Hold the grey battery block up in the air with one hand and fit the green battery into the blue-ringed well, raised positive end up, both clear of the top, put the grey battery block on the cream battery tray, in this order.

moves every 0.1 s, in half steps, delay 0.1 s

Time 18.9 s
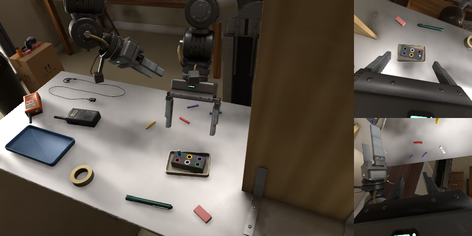C543 R471605411568572514439545565050e424542467 L491624373482584448406500533110e561546413

hold
hold
hold
hold
hold
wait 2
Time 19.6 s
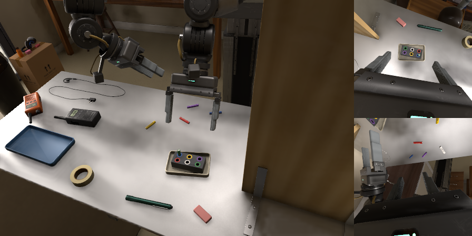C543 R471605411568572514439545565050e424542467 L491622374482584448406500533110e561545413

hold
hold
hold
L502500500
hold
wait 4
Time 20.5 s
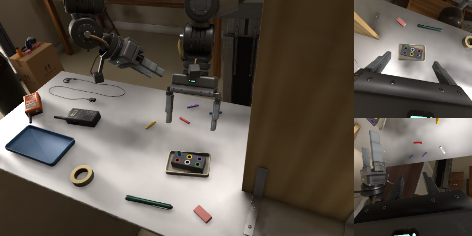C543 R471605411568572514439545565050e424542467 L491622373482584448406500533110e561545413

done
